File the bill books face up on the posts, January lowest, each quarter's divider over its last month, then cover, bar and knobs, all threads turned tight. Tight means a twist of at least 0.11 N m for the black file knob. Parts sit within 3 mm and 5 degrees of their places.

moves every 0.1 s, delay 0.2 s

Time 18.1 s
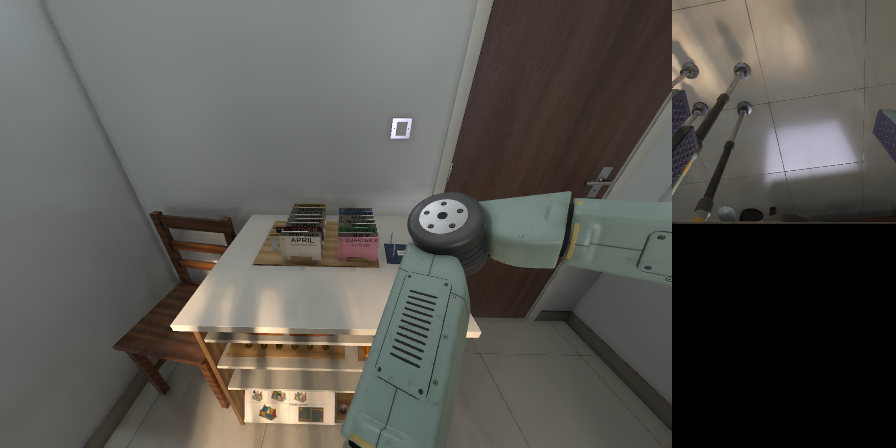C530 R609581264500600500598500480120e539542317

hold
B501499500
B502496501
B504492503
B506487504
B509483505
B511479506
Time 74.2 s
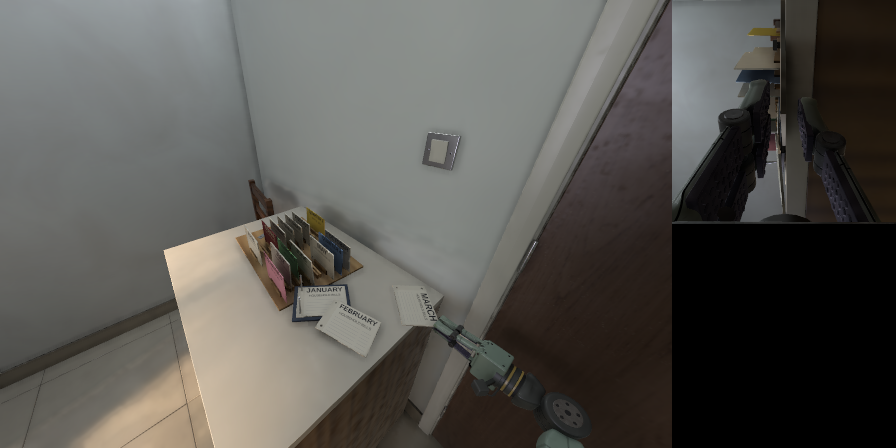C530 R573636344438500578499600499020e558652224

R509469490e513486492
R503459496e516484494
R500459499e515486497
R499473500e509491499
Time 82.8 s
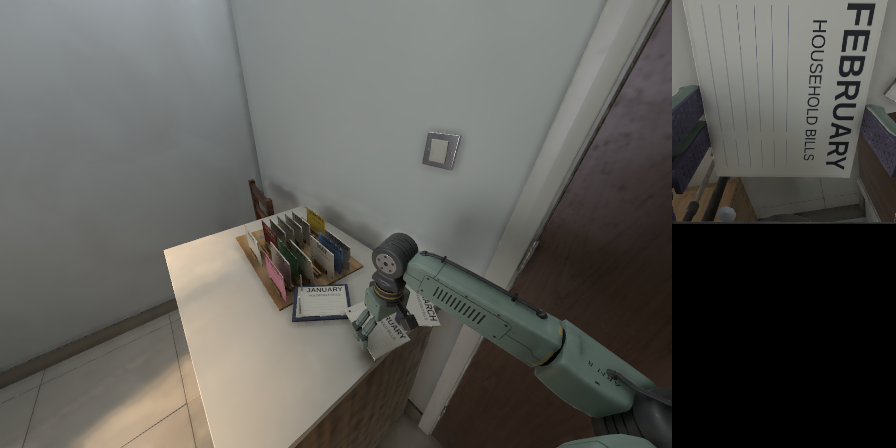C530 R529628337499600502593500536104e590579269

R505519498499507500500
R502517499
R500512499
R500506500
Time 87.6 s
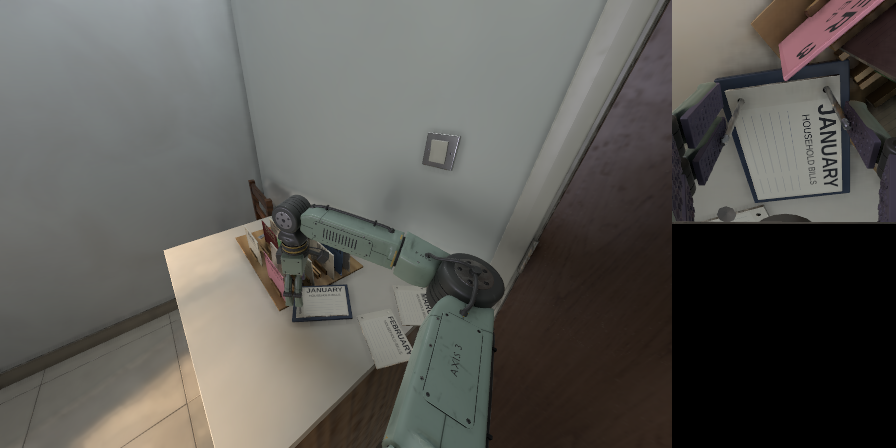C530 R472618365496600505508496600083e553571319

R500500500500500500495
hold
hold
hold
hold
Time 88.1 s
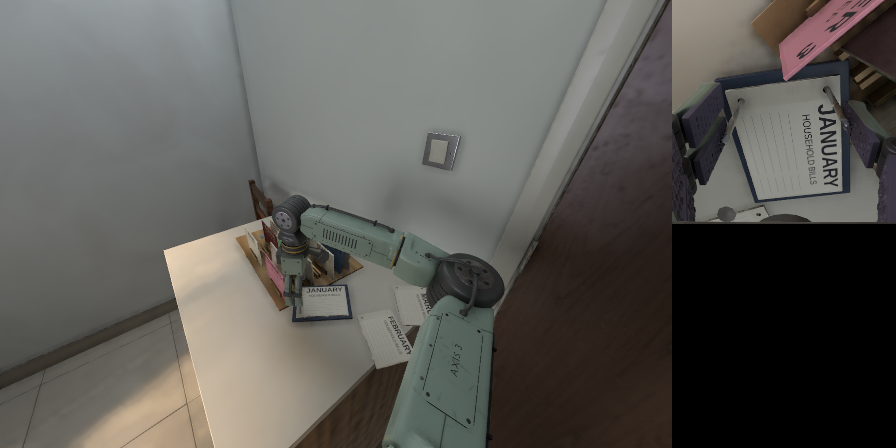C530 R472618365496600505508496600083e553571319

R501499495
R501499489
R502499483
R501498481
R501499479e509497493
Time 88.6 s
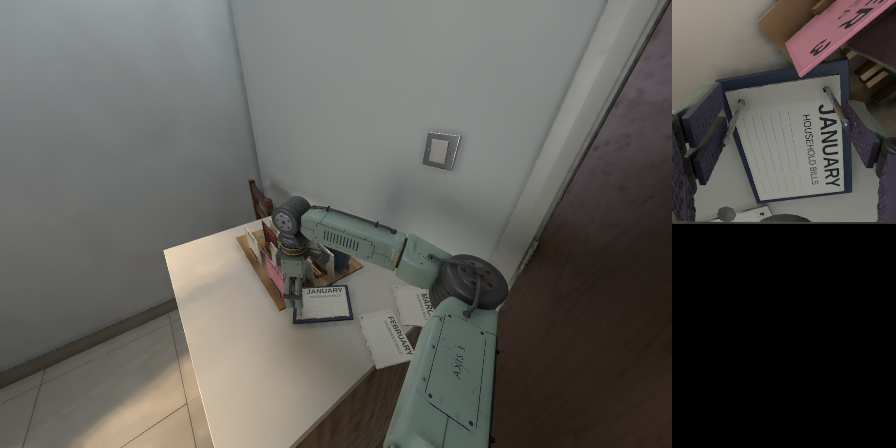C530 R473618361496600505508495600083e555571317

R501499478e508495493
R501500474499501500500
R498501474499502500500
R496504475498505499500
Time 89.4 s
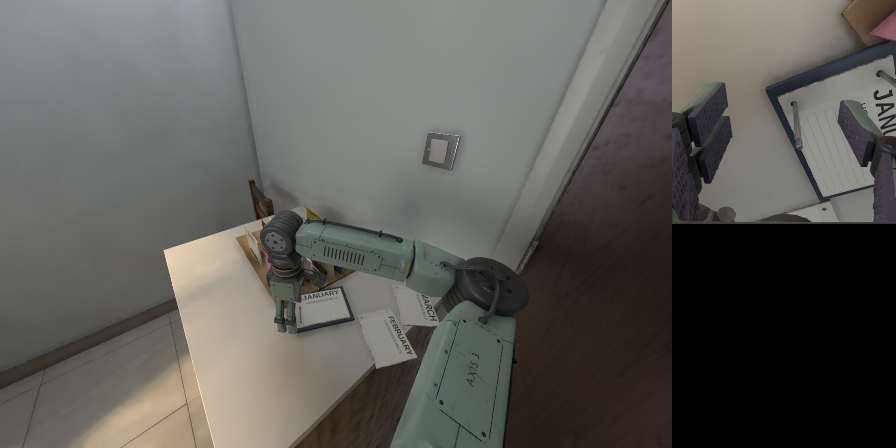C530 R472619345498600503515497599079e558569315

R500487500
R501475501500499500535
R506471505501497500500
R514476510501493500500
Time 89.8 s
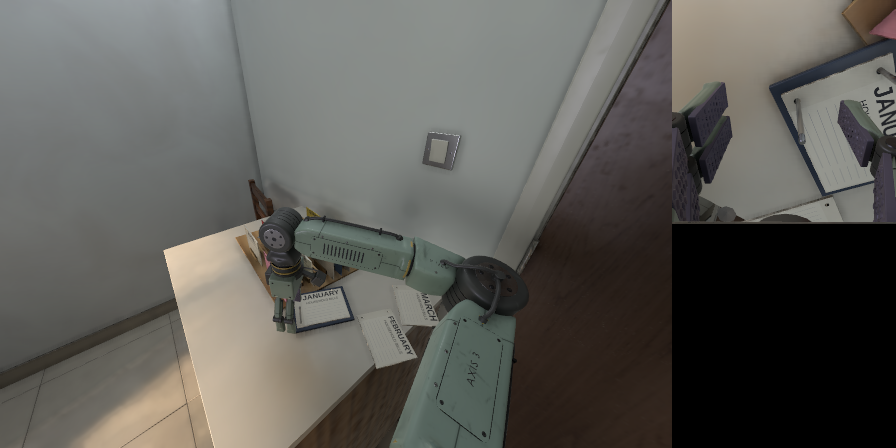C530 R472612345498600503514497599080e558568315

R522487517501489500500
R528497521501486499500e513504490
R532503524501485499500e515501487
R533504524501484500500e515493484
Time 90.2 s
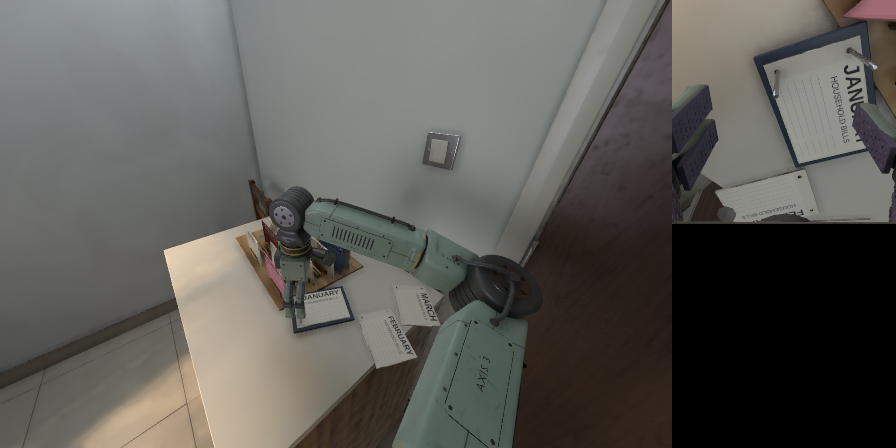C530 R482608352497600504497496600110e561567311

R532503524501484500500e515497485
R530502522502485500500e511501489
R519502515502490500500e506505495
R507501505
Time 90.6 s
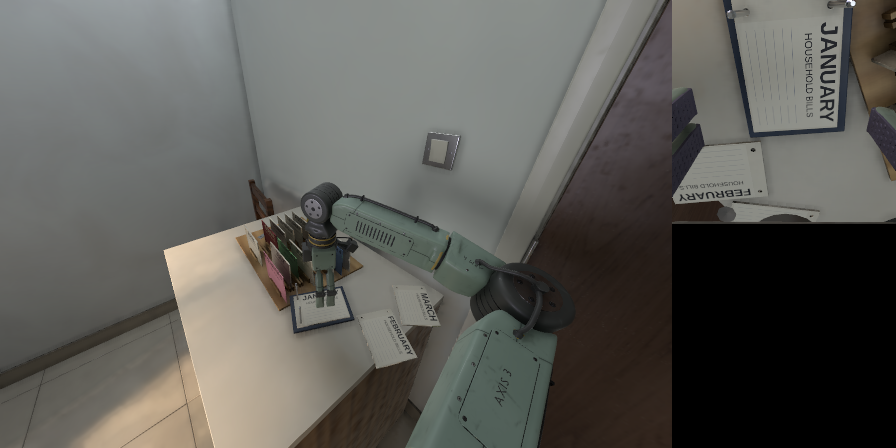C530 R493609361496600504478495597114e567566306

hold
hold
hold
hold
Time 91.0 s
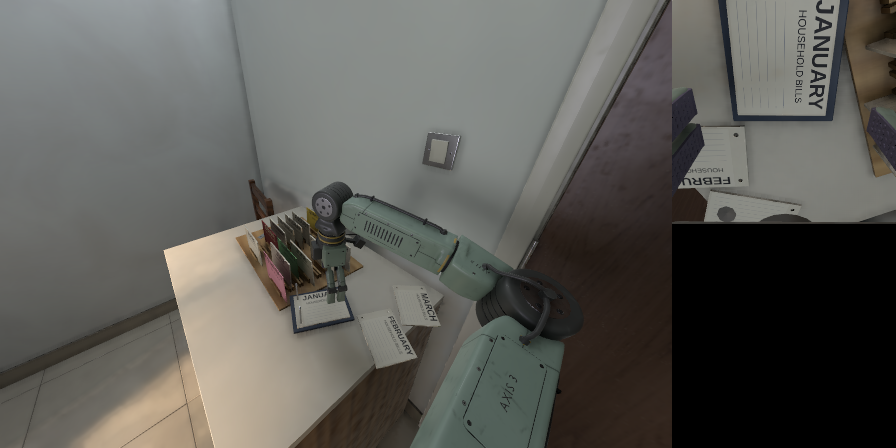C530 R495609362496600505474494596114e568567305

R496518500499500499500
R492535500
R491542501499500499500e496517507
R494537501e498513504
R496530500
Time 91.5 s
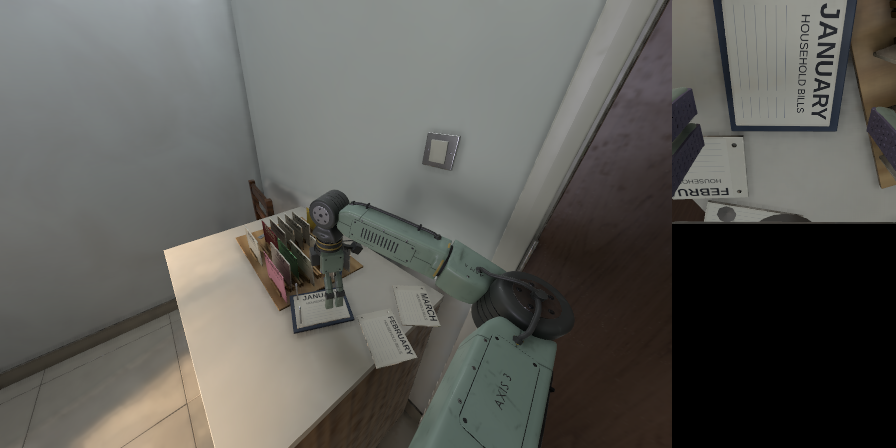C530 R493618362497600504474495596114e567572307

R498524500
R499518500
R500512501
R500505501
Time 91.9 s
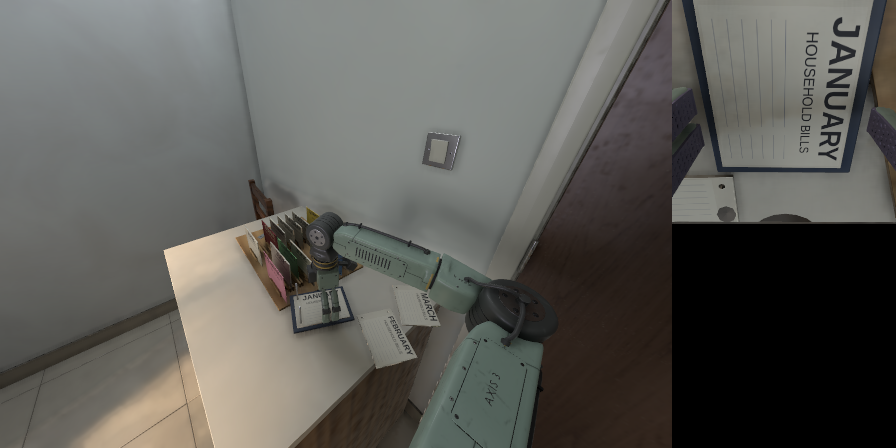C530 R492630362498600504474496597114e567577308

hold
hold
R500500500500500499483
hold
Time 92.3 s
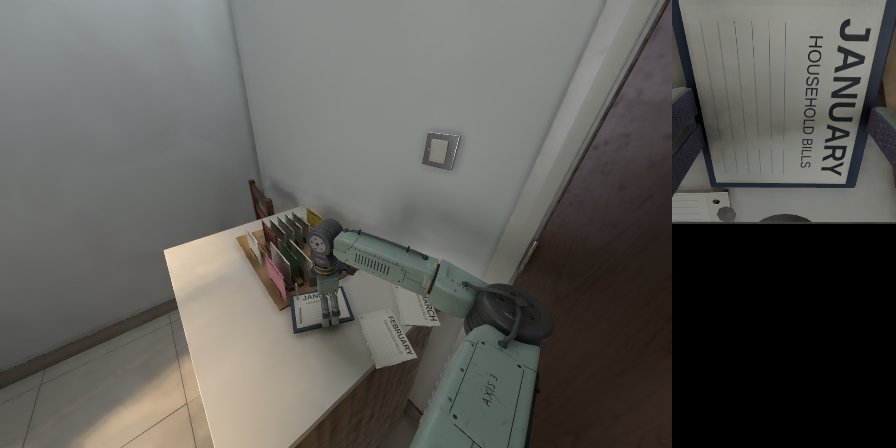C530 R492632363498600504474495597114e567578308

hold
hold
hold
hold
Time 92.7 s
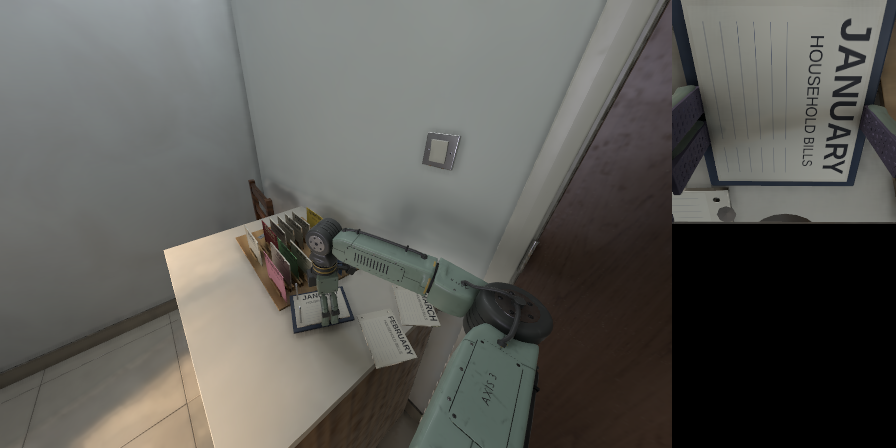C530 R491632363498600504474495596104e566578309

hold
hold
R500502500500500500490
hold
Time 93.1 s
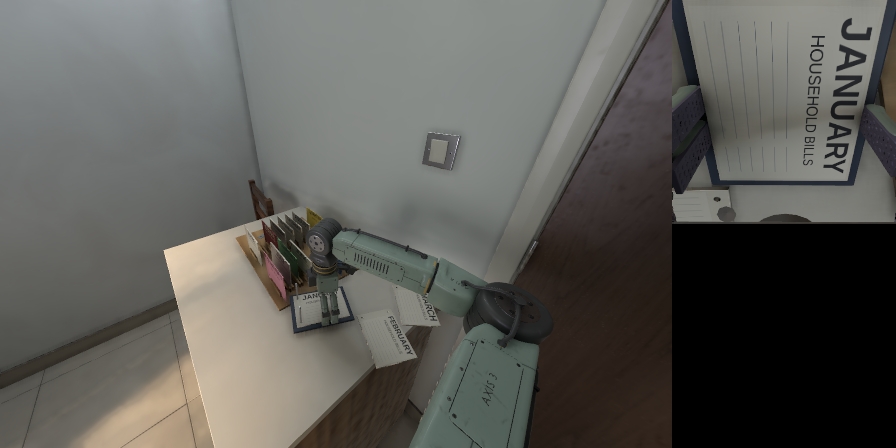C530 R491632363498600504474495596104e567578309

hold
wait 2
R502502496
R504501492500501500500
R505501488
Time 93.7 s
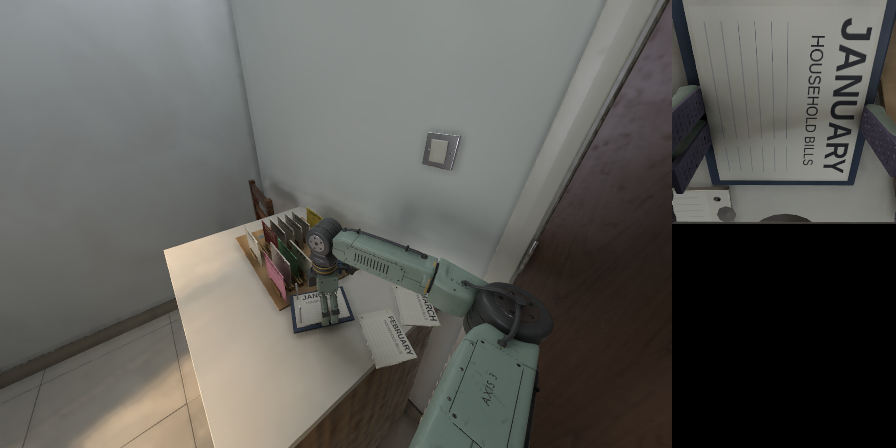C530 R492632362498600504474495597104e567578308

R505501485500500500500
R505501483500501500500
R504501481499503500500
R502502479498504500500e508498491
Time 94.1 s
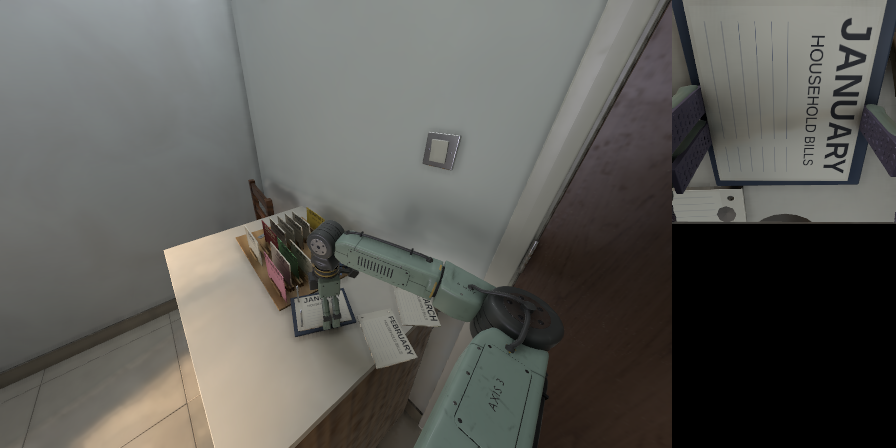C530 R493632357499600505476495597104e570578305

R500503477497506500500e506498493
R497503474496508500500e504498495
R494503470495510499500
R492503469495513499500
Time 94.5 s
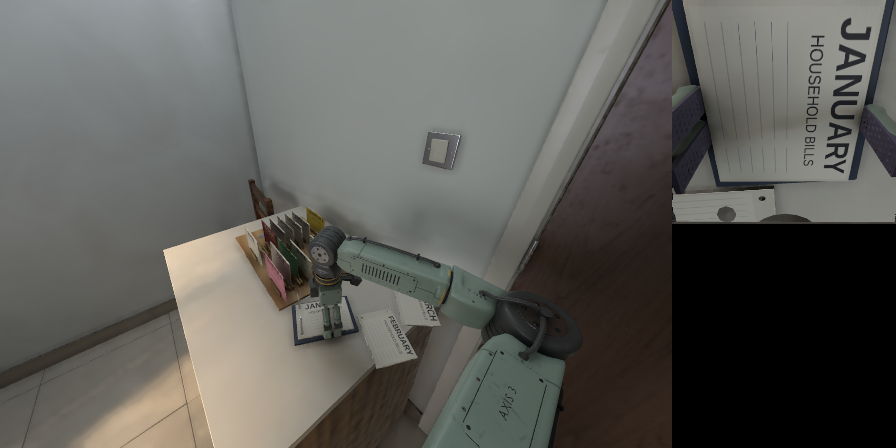C530 R494632350499600504483496599104e572577302

R491503470497514500500
R491502471497516501500
R490502471498518501500
R491502474499518500500
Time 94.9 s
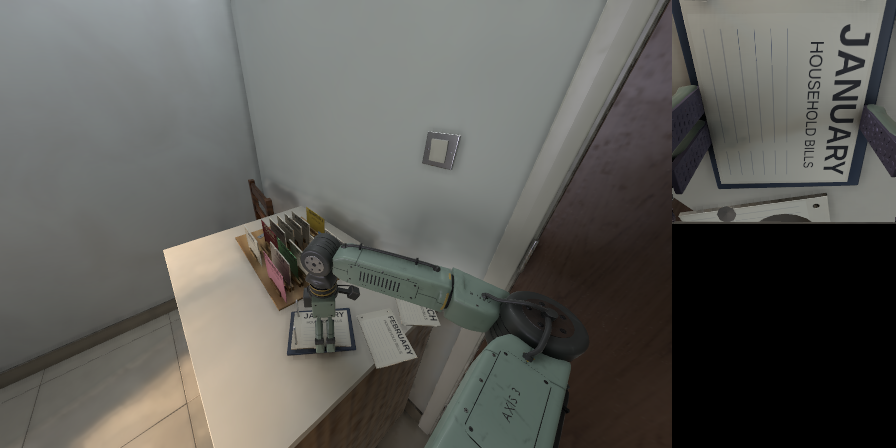C530 R492633342500600501499499600104e573576301

R491502475498518500500e500496500
R492502478498517500500e500495500
R493501482499516501500
R494501484499515501500
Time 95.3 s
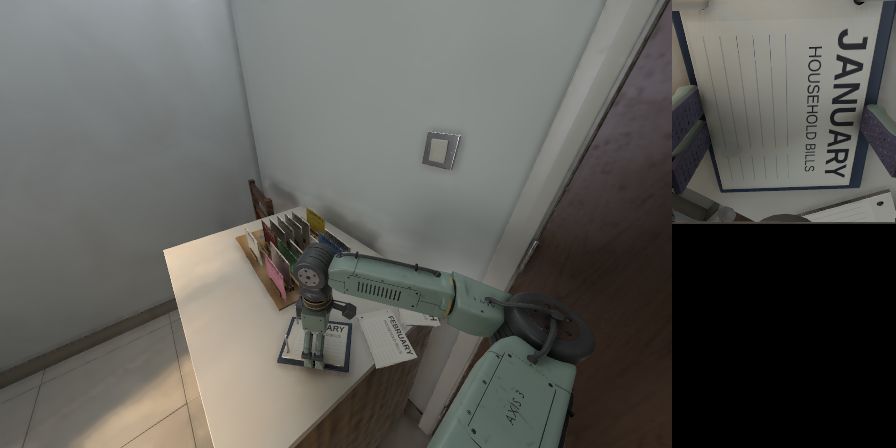C530 R489633333501600500523499597105e573575301

R495501486499515500500
R495501487499514500500
R496501489499513500500
R496501490499513500500
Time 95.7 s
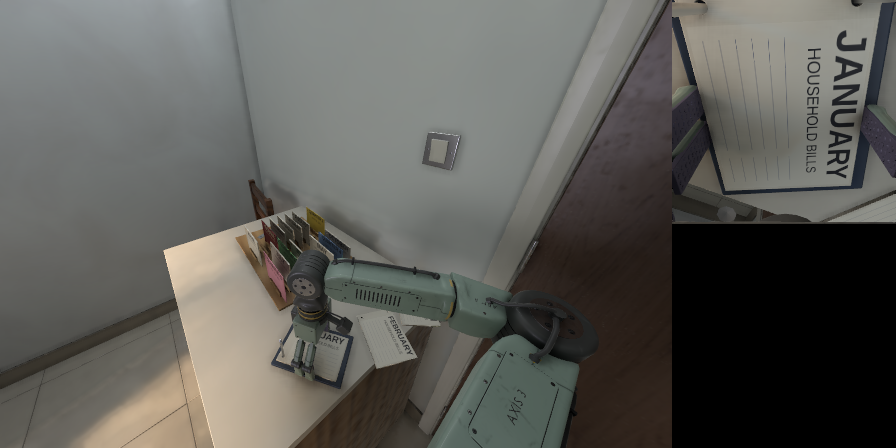C530 R487633328501600501541499591105e573574301

R496501491499513500500
R496501491499512501500
R497501492500511500500
R497501493500511500500
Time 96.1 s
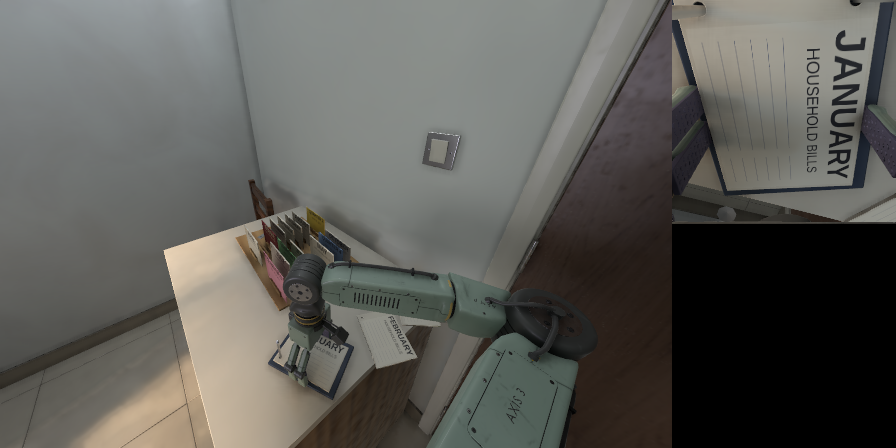C530 R486633325501600500553500585105e572574301

R497501493499510500500
R498501494499508500500e500496500
R499501496499505500510
R499501497499504500508
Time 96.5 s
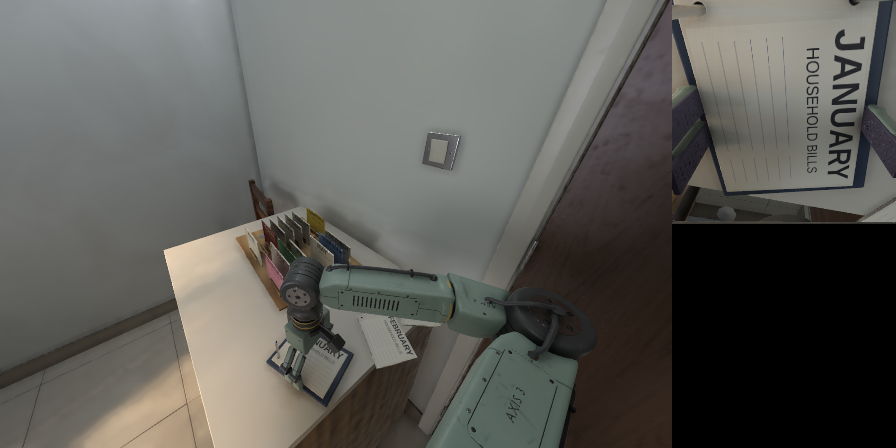C530 R485633324501600500560499580105e572573301

hold
hold
R500498500
R500491500
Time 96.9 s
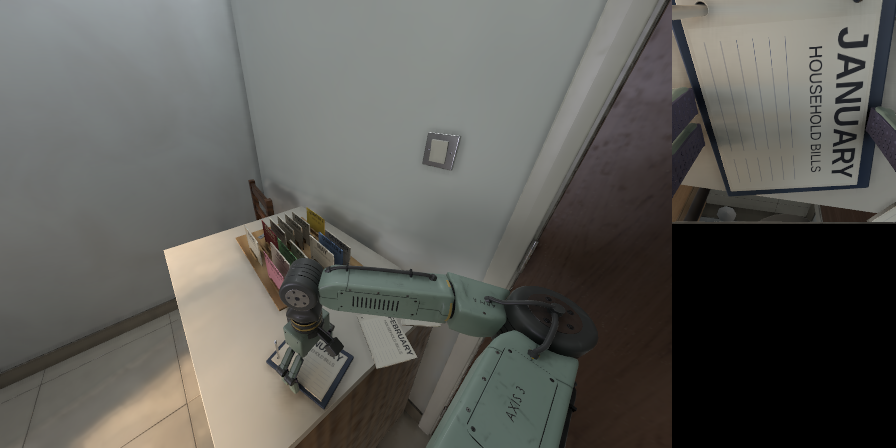C530 R485633323501600500563500578113e572573302

R500481500
R500469500
R500460501e499480497
R500456500e498476496
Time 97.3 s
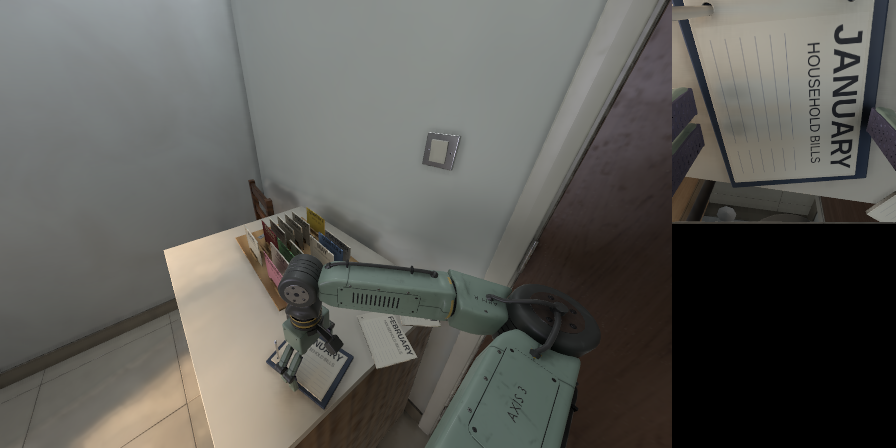C530 R485628323501600500563500577113e572569301

R500457500
R499473500
R500490501
R500500500
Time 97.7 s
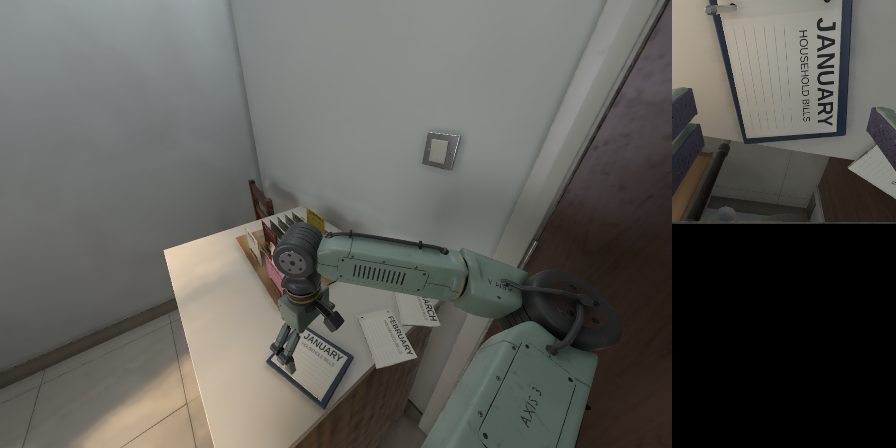C530 R485610323500600500563500577113e571561300

R500500500
R501500500500500501460
R506499500499504507460
R513498499498509513460
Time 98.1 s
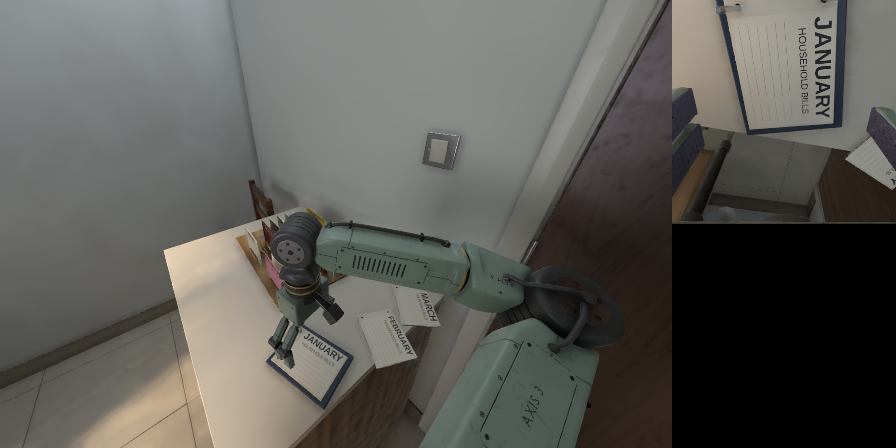C530 R485610323501600500563500577113e571561300

R519498497498511516460
R523499496498511517460
R526501496498511517460
R530502496497512517460e524540445
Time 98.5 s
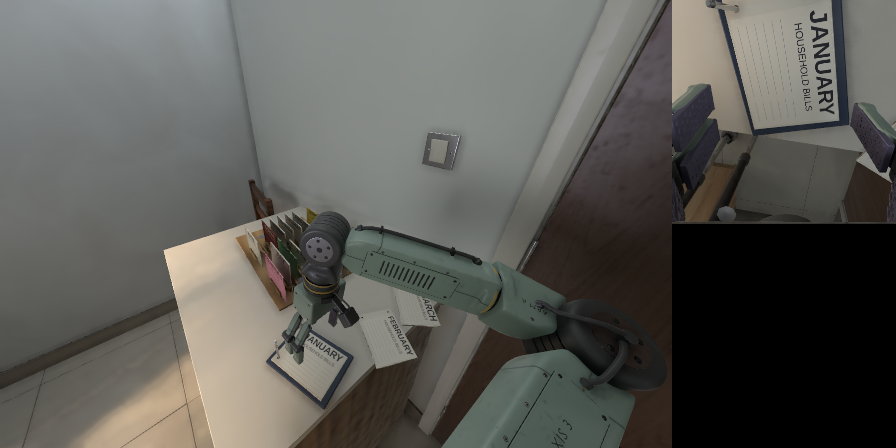C530 R490609322482598498571514569086e583574286

R532503495497512516460
R535504495497512516460
R536506494498511516464
R538508494498511516500
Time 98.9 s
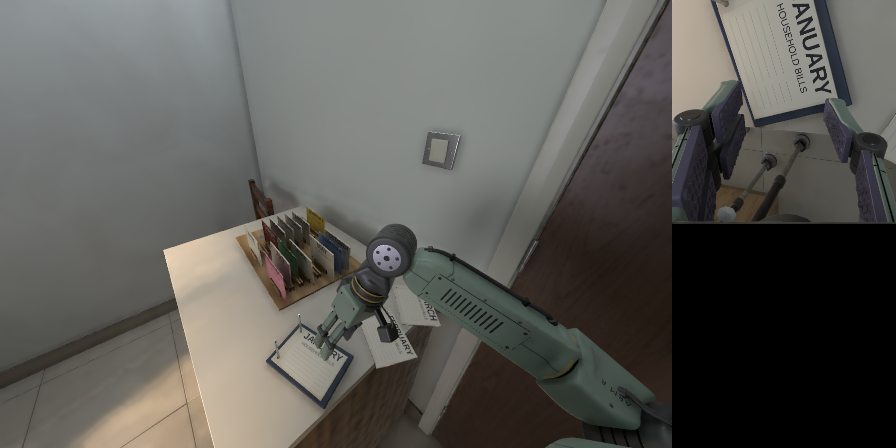C530 R503609320459591500576534556050e591592262

R539508494497511516500e494540448
R540509494497511516500e490534451
R540510495498511516500
R540511495498511516500
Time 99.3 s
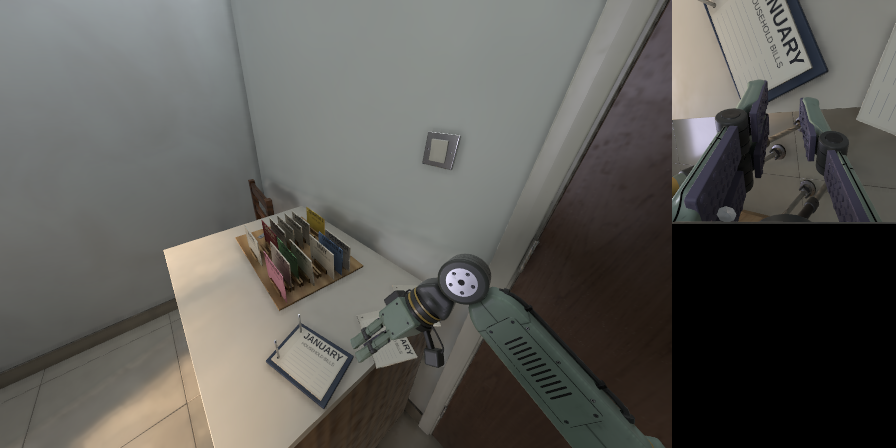C530 R519613318438579506573554542018e589610240

R539511496497511515500
R539512496497511516500
R536513497497511516500e483523479
R534513498497511516500e484520482
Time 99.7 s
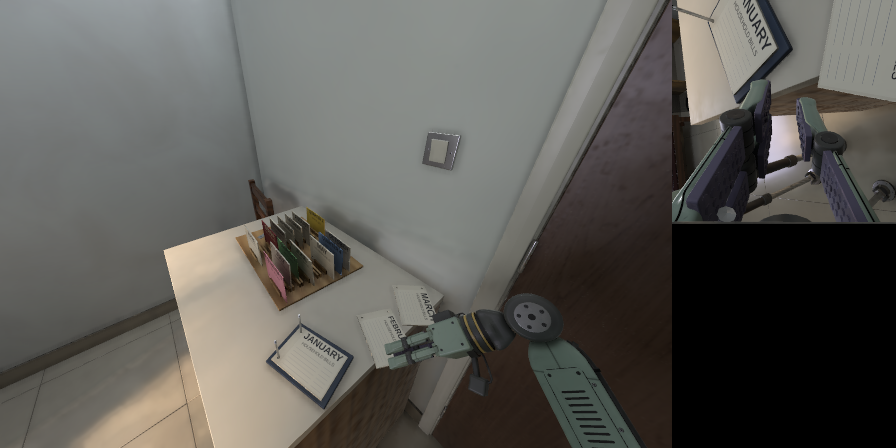C530 R538618316421560516562574527018e581624226

R532513498497511515500e484519486
R529514499498511515500e484519489
R525515501498511516500
R523515502497512516500
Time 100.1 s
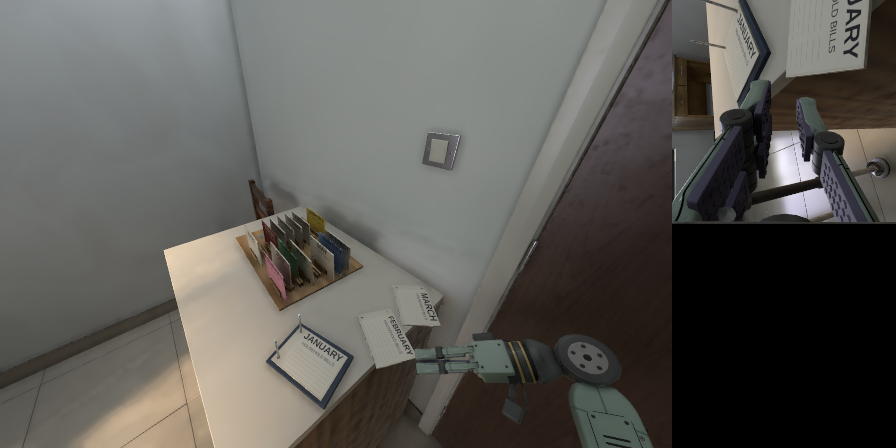C530 R550623315414543526548586517018e574632220

R518515503497511516500
R514514504497511516500
R508515506498511516500
R503515508498512516500e475522495
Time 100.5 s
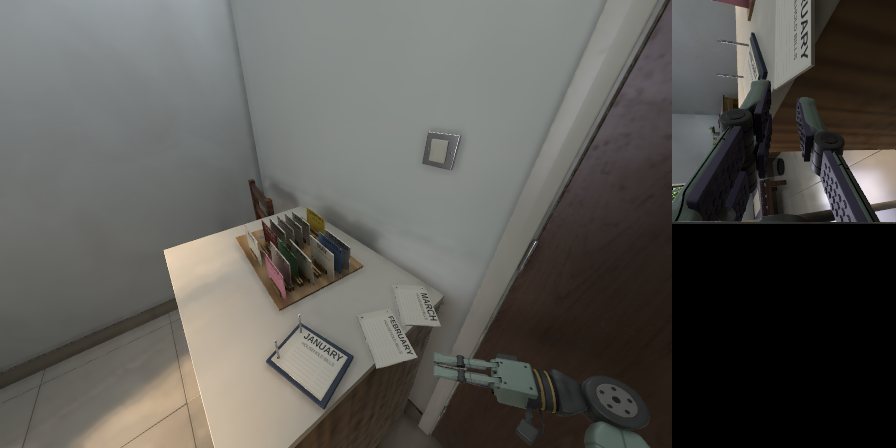C530 R559629316411523539529596508018e567641218

R497515509498512516500
R493513509497511515500
R494508507498506510500
hold
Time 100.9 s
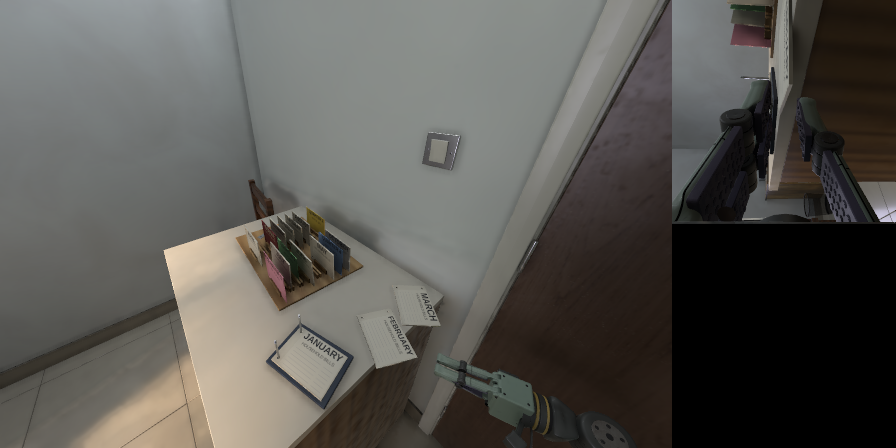C530 R559635319416504554506600502018e555651216

R500500500500500500500
hold
R498500501
R490500506
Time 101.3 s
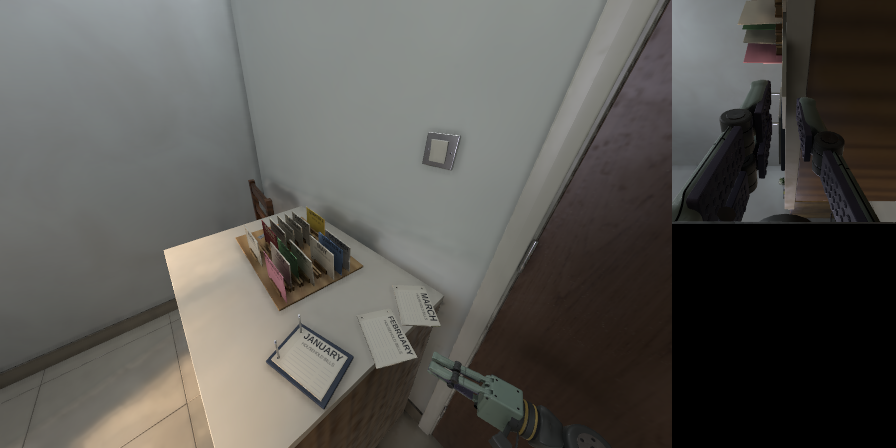C530 R558636320418500557500600500018e553653216

R481500511500501500500
R477500514e492507502
R479500514
R483500511
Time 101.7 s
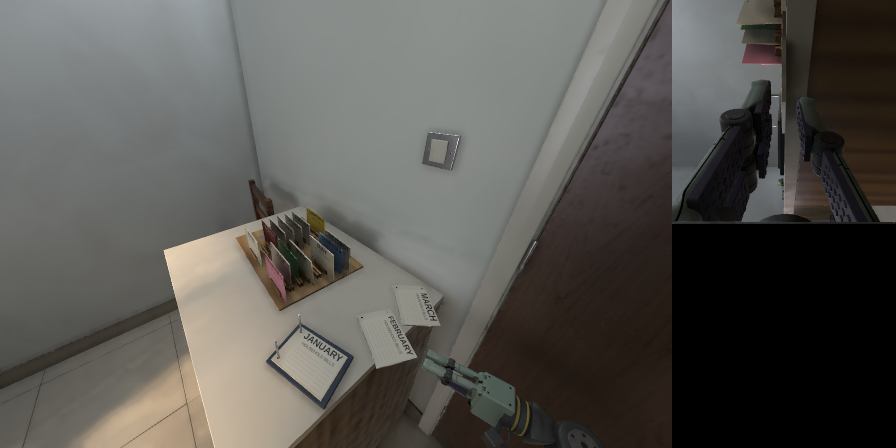C530 R553636323418500557500600500018e550655217

R487501509
R493500505
hold
hold
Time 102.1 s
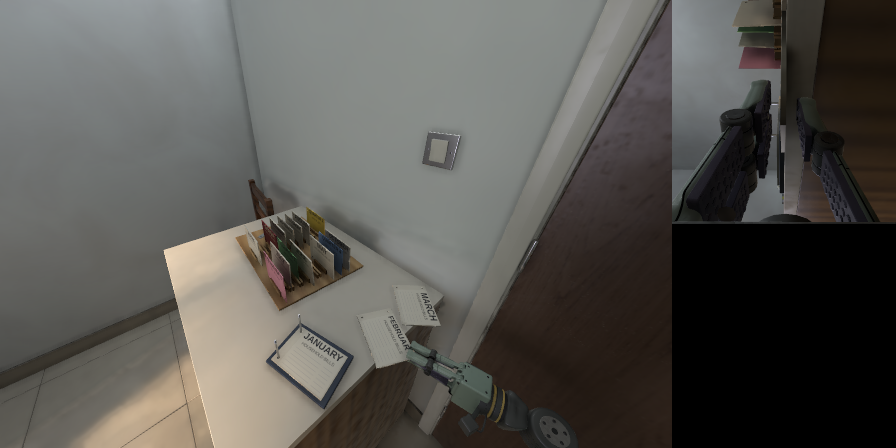C530 R546636328418500557500600500018e549656219

R500500500500500499482
hold
hold
hold
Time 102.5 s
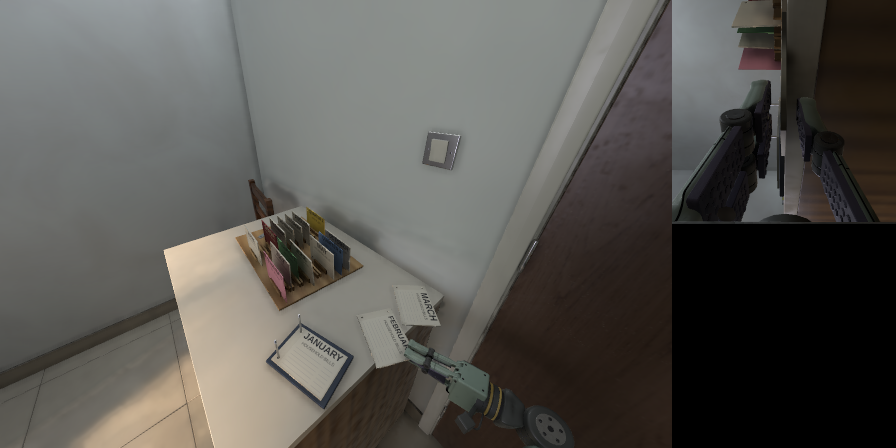C530 R546636328418500557501600500014e549656219

hold
hold
hold
hold
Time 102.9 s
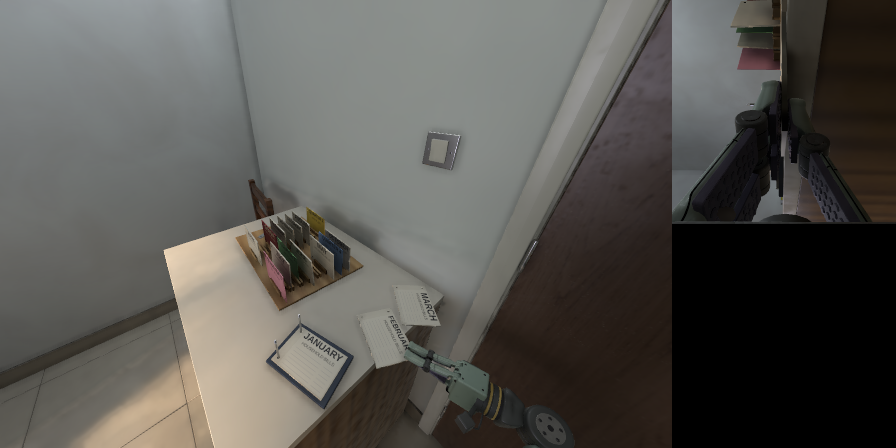C530 R546636328418500557501600500003e549656218

R500498499
R500488500500500500500
R500474500
R500461500e516488499
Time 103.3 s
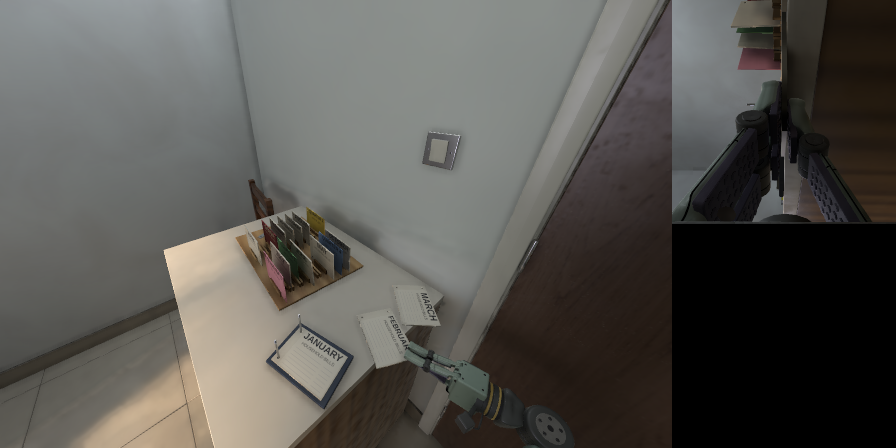C530 R546634328418501557501600500003e549656218

R500455500e519485499
R500470500
R500488500
hold
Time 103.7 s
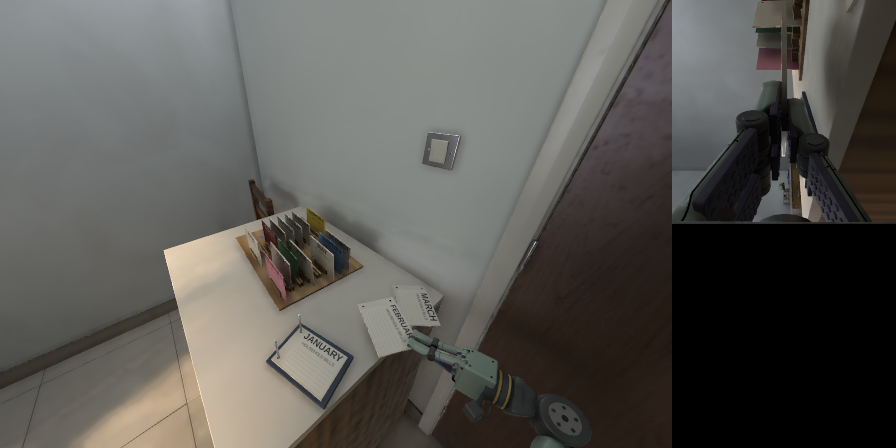C530 R546620328418501557501600500003e556651218

hold
R482490499499492500500
R464480498498485499500
R452478498498481498500e525485519
